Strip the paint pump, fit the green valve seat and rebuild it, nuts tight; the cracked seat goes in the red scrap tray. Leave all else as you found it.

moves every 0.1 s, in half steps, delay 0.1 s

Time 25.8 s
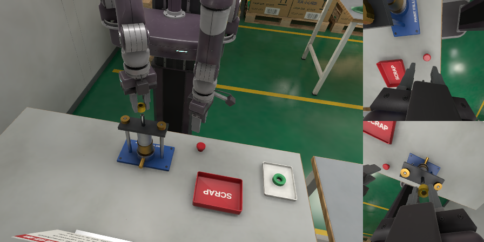C545 R476629394500600499409500459027e465516434 L525653401500600500548500588042e527528410

R425514519502498500500 L431426479500538500500
R413534520 L421436476500538500500
R409548519500498502500 L412446472502536500500
R415558518500498502500 L408462471502532500500
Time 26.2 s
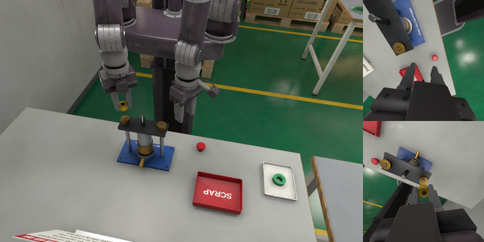C545 R460633398500600501409501458027e457515434 L510638396501600500570500571042e521517420

R424568514 L420494474500528502500
R433578512498496501500 L439524479500524502500
R444586509498496501500 L464544487500518502500
R457592506 L484550496500510502500
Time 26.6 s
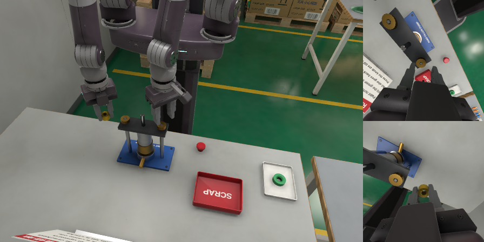C545 R443651401500600500410500456027e445527423 L495640390501600500583499555042e511521419

R468598504500498502500 L496542501500504502500
R476600504500496502500 L501528502
R483602504 L501512502
R489600503498498501500
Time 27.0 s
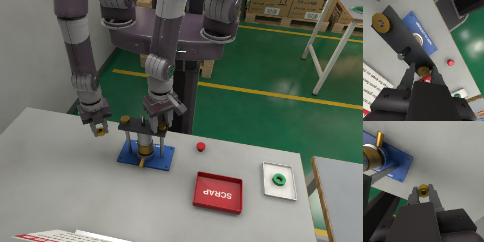C545 R437673402500600501411500454027e439546414 L494647390500600500584500554042e509526416

R493590502
R498576501
R501554502
R501532502
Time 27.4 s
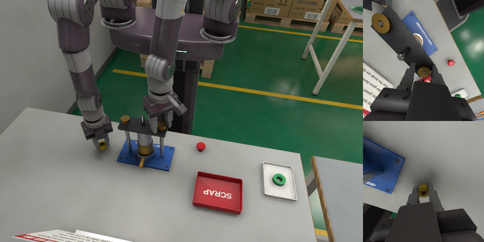C545 R436689402500600500411500454027e438563412 L494647390500600500584500554042e509526416

R502512500
R502504500500498500500
hold
hold
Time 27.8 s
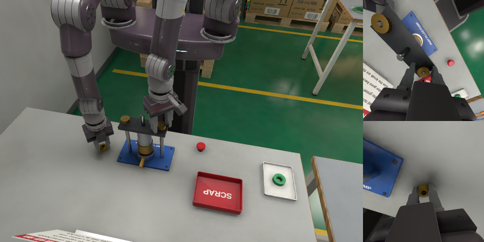C545 R436690402500600500412500453027e438564412 L494647390500600500584500554042e509526416

hold
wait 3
L504498501
hold
hold
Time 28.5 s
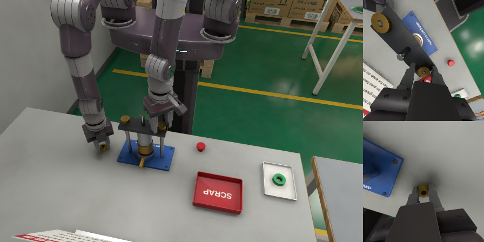C545 R436690402500600500412500453027e438564411 L494647390500600500584500554042e509526416

hold
R500498502
hold
R502498500
hold
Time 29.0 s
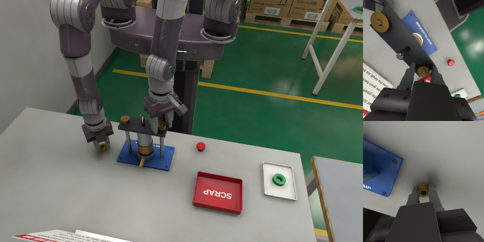C545 R436690402500600500412500453027e438564411 L494647390500600500584500554042e509526416

hold
hold
R500500502500500500519
hold
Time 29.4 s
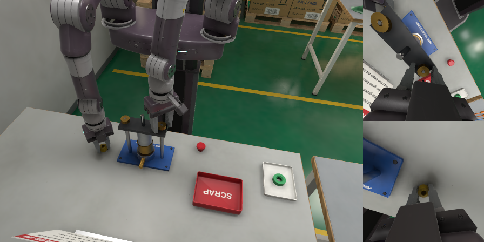C545 R436691402500600500412500453035e438564411 L494647390500600500584500554042e509526416

R501502502
hold
R501500502
hold
R501496502
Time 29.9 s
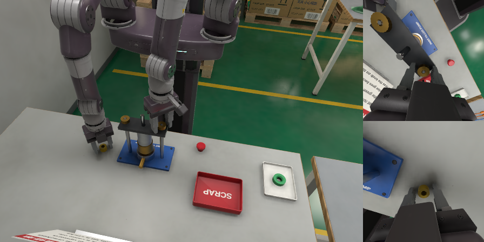C545 R436691402500600500412500453046e438564411 L494647390500600500584500554042e509526416

R501482502
R501464502
R501436502
R501410502500500500496
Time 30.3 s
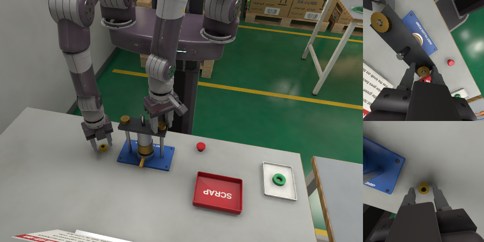C545 R436686402500600500412500453046e438561412 L494647390500600500584500554042e509526416

R504396501
R506390501
R515390499500498500500
R527392498500496500500
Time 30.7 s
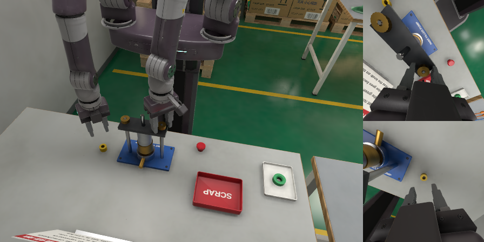C545 R437663402500600500412499453042e439540417 L494647390500600500584500554042e509526416

R545398495500496498500
R560406492502496499500
R575420490502494500500
R581434487
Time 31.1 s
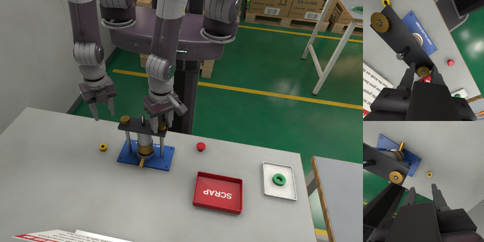C545 R449641400499600499414499449042e450520430 L494647390500600500584500554042e509526416

R575468490502496499500
R560504490
R537536493500498498500
R517554498
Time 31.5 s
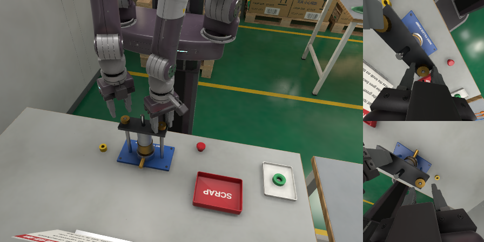C545 R461640397499600500415500448042e457521429 L494647390500600500584500554042e509526416

R504548501
R501532502
R501514502
hold
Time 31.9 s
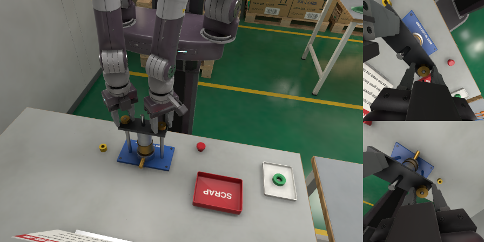C545 R462648397500600500415500447042e458526425 L494647390500600500584500554042e509526416

hold
hold
hold
R503498503 L499500504
R505498503500498500460 L499500504500502500460
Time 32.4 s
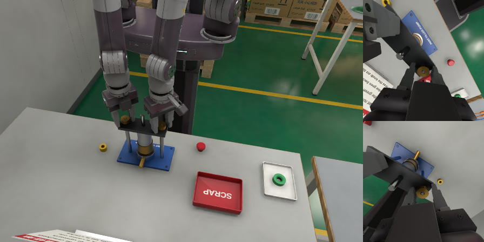C545 R462648397500600500415500447042e458526425 L494647390500600500584500554042e509526416

R505498503500498500460 L501500504500502500460
R501498502500500500460 L501498502500500500463
hold
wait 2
R501498502500492500500 L500498502500492500500
